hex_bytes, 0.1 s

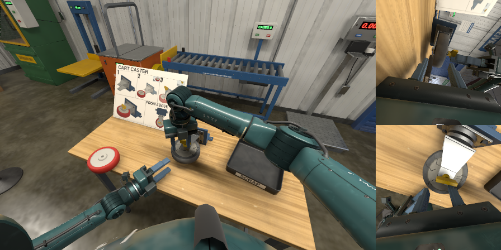R -27 438 371, -1 100 -1, 97 1 24, 45. L -81 498 318, 72 4 70, 2 -100 3, 50. Base. Head 6 42. Camera 551, 0 67 75, 100 0 0

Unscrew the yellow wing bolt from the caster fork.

84A83B80080780284EB9A8008008008008008008BA800800800800800
